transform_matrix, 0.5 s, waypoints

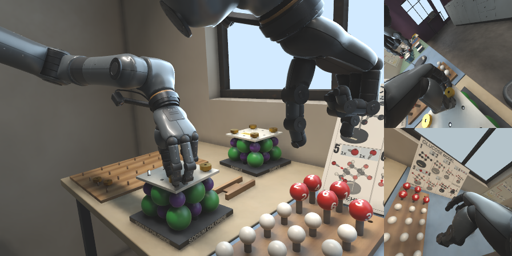R 502 -400 244, 0 0 -100, 92 -40 0, 40, tips 17 8 124, 27 84 125, 6 44 75, -13 40 67. L 441 -126 131, 0 2 -100, 14 99 1, 27, tips 17 -26 123, 26 -70 125, 6 -69 125, -13 -41 60. Base. Camera 174 -570 329, 57 80 -20, 80 -59 -8
right matrix: 0.401 0.916 0.003 0.502 0.916 -0.401 0.000 -0.400 0.001 0.002 -1.000 0.244; gripper: 0.040; thumb: 0.017 0.008 0.124; index: 0.027 0.084 0.125; middle: 0.006 0.044 0.075; ring: -0.013 0.040 0.067
left matrix: -0.990 0.138 -0.003 0.441 0.138 0.990 0.015 -0.126 0.005 0.015 -1.000 0.131; gripper: 0.027; thumb: 0.017 -0.026 0.123; index: 0.026 -0.070 0.125; middle: 0.006 -0.069 0.125; ring: -0.013 -0.041 0.060
base: 0.000 0.000 0.000

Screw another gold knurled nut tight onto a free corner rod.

right matrix: 0.401 0.916 0.002 0.502 0.916 -0.401 0.000 -0.400 0.001 0.002 -1.000 0.244; gripper: 0.039; ring: -0.013 0.041 0.067
left matrix: -0.740 -0.673 -0.001 0.439 -0.673 0.740 0.004 -0.129 -0.002 0.004 -1.000 0.131; gripper: 0.006; thumb: 0.017 -0.033 0.122; index: 0.025 -0.063 0.124; middle: 0.006 -0.064 0.124; ring: -0.013 -0.040 0.066
